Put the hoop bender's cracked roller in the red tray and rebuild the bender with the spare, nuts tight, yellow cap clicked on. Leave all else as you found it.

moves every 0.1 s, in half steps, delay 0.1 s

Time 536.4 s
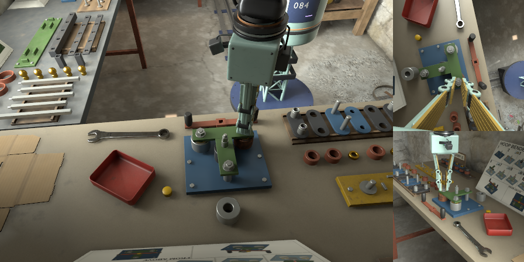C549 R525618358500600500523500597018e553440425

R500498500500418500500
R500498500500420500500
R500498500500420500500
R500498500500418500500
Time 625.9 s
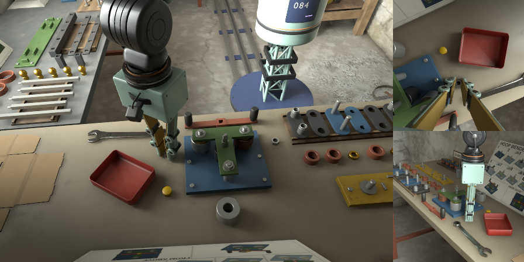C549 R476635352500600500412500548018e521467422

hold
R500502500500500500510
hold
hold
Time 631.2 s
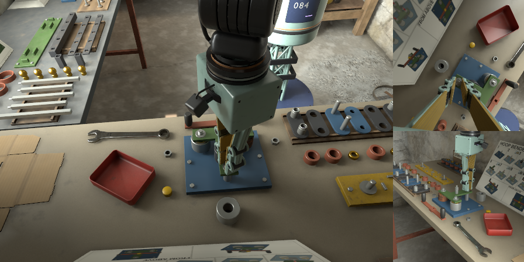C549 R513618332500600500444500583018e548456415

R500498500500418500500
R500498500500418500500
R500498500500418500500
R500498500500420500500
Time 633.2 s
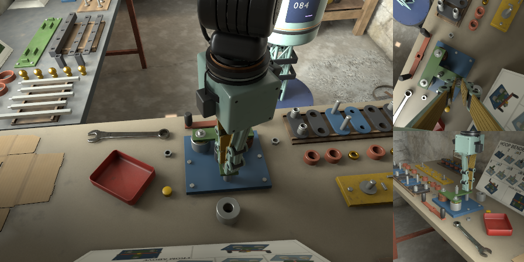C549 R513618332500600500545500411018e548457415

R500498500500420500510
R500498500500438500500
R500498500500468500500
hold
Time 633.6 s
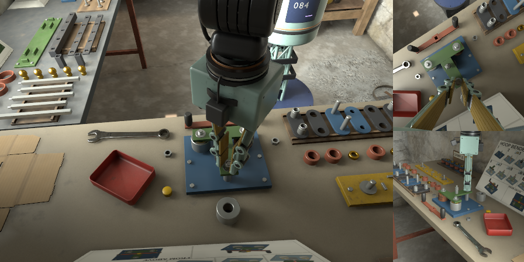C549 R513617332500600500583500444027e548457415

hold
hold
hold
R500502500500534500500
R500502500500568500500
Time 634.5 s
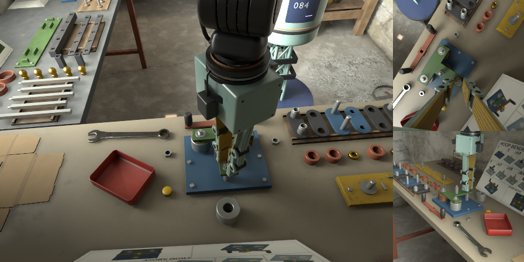C549 R513617332500600500535500406028e548457415

R500500500500582500500
R500500500500582500500
R500502500500582500500
R500500500500582500500
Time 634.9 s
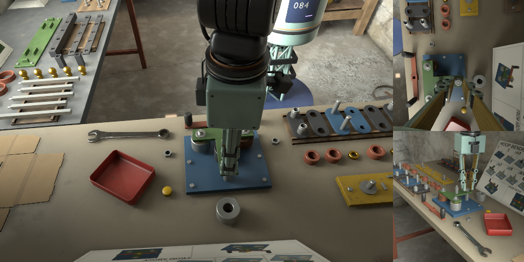C549 R513618332500600500482500402028e548457415

R500500500500582500500
R500500500500582500500
R500500500500582500500
R500500500500582500500
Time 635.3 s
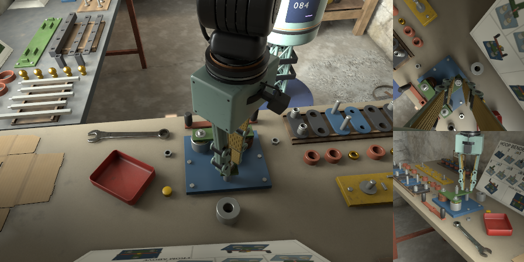C549 R513618332500600500428500431028e547457415

R500500500500582500500
R500500500500582500500
R500500500500582500500
R500500500500582500500
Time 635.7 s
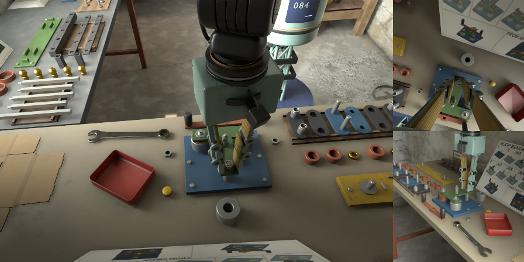C549 R513618332500600500400500493028e548456415

R500500500500582500500
R500500500500582500500
R500500500500580500500
R499500498500580500500
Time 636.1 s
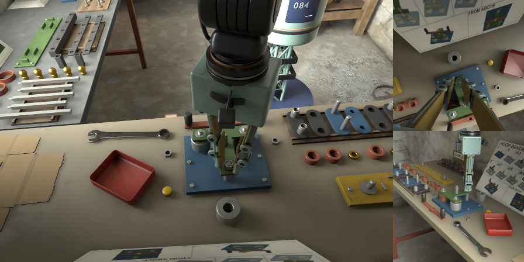C549 R513618332500600500415500552028e548456415

R500500500500582500500
R500500500500582500500
R500500500500582500500
R500500500500582500500
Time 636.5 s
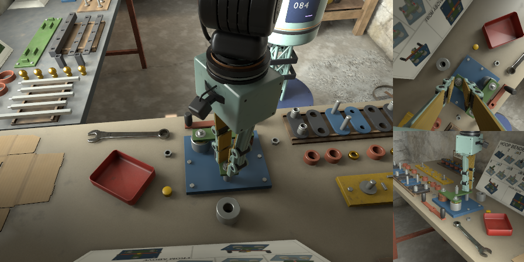C549 R513618332500600500453500589028e548456415

R500500500500582500500
R500500500500582500500
R500500500500582500500
R500500500500582500500
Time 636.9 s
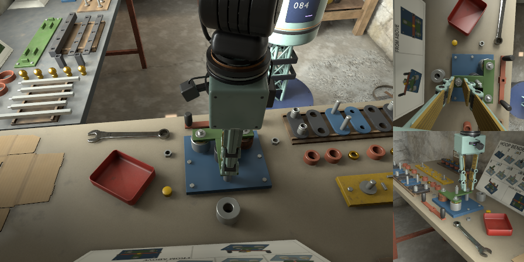C549 R513618332500600500521500598028e548457415

R500500500500580500500
R500500500500580500500
R500502500500582500500
R500500500500572500472
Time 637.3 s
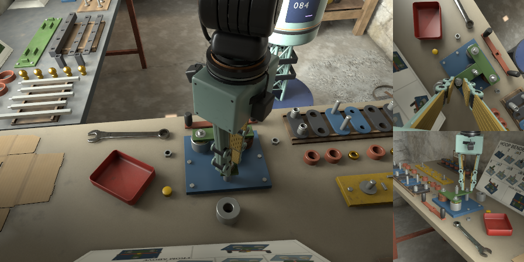C549 R513618332500600500568500573028e548457415

R500500500500544500500
R500500500500516500500
R500500500
hold
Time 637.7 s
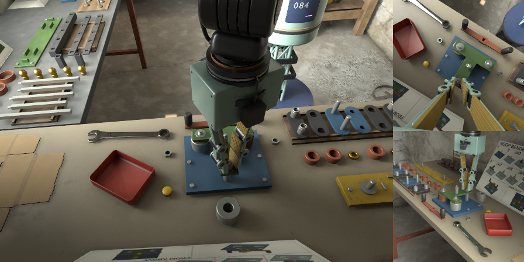C549 R513618332500600500589500545018e548457414

hold
hold
hold
R500500500500466500500
R500500500500432500500
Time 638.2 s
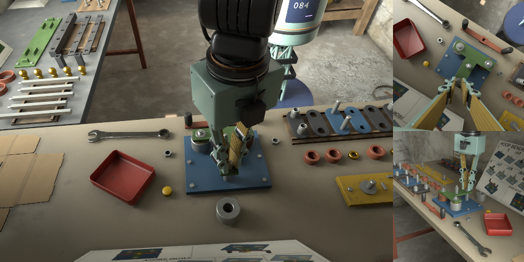C549 R513618332500600500588500547018e548457414

R500500500500418500500
R500500500500420500500
R500500500500420500500
R500500500500418500500
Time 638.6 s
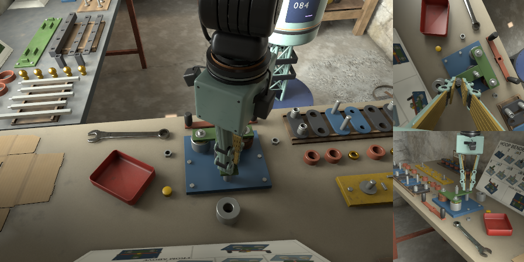C549 R513618332500600500539500592018e548457415

R500500500500418500500
R500500500500418500500
R500500500500418500500
R500500500500418500500
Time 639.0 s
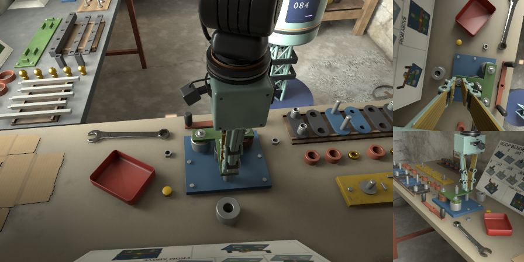C549 R513618332500600500478500597018e548456415

R500500500500418500500
R500500500500418500500
R500500500500418500500
R500500500500420500500
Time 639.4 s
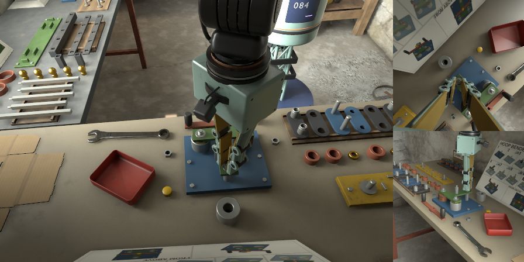C549 R513618332500600500425500566018e548456415

R500500500500420500500
R500500500500418500500
R500500500500418500500
R500500500500418500500
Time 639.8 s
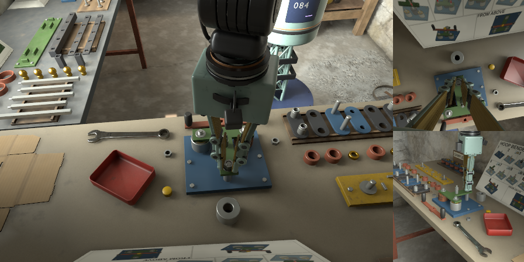C549 R513618332500600500402500519018e548456415

R500500500500418500500
R500500500500418500500
R500500500500418500500
R500500500500418500500
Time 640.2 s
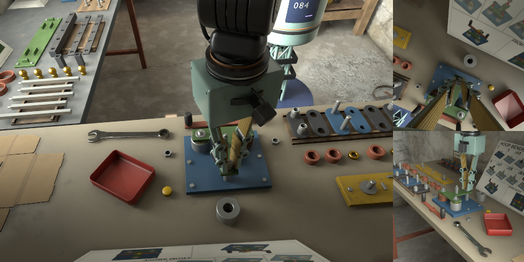C549 R513618332500600500409500458018e548456415

R500500500500418500500
R500500500500418500500
R500500500500418500500
R500500500500418500500
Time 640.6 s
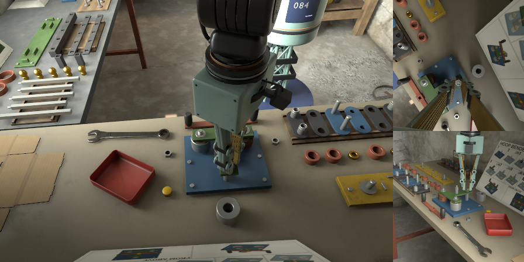C549 R513617332500600500450500413018e548456415

R500500500500420500500
R500500500500420500500
R500500500500418500500
R500500500500418500500
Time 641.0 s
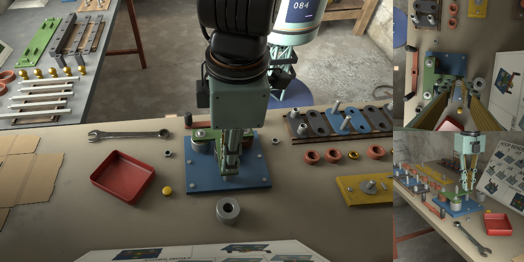C549 R513617332500600500517500401018e548456415

R500500500500418500500
R500500500500418500500
R500500500500418500500
R500500500500428500510
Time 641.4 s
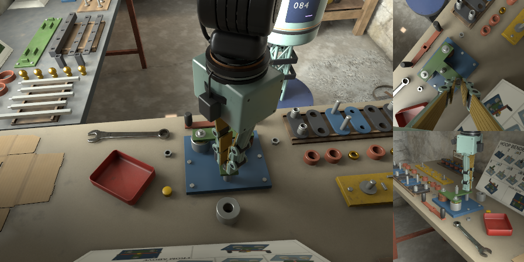C549 R513617332500600500565500424018e548457415

R500500500500456500500
R500500500500484500500
hold
hold
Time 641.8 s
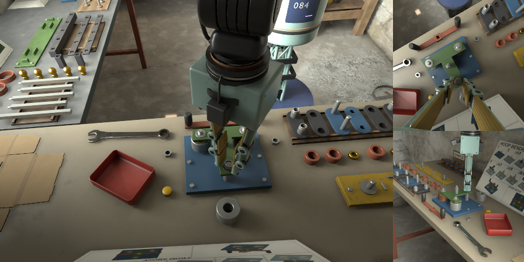C549 R513617332500600500583500445028e548457415

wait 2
R500500500500534500500
R500500500500568500500
R500500500500582500500
R500500500500582500500
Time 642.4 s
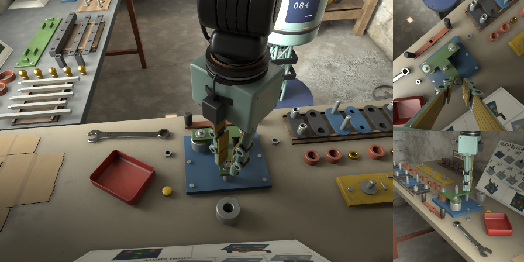C549 R513617332500600500568500426028e548457415

R500500500500582500500
R500500500500582500500
R500500500500582500500
R500500500500582500500
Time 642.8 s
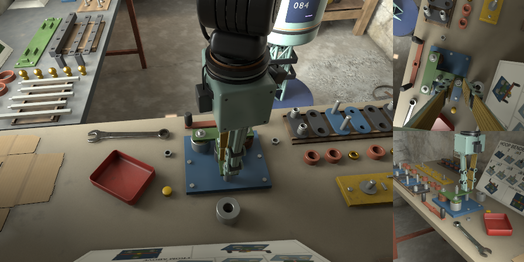C549 R513617332500600500512500401028e548456415

R500500500500582500500
R500500500500582500500
R500500500500582500500
R500500500501580502500
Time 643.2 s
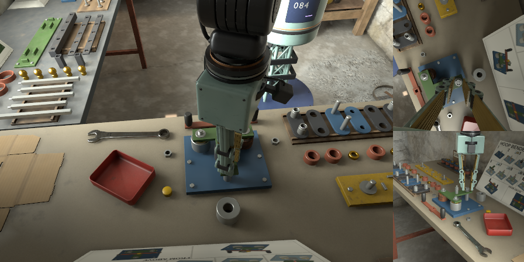C549 R513617332500600500452500412028e548456415

R500500500501582502500
R500500500500582500500
R500500500500582500500
R500500500500582500500
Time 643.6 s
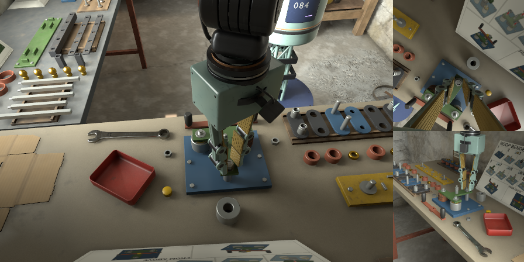C549 R513617332500600500410500456028e548456415

R500500500500580500500
R500500500500582500500
R500500500500582500500
R500500500500580500500
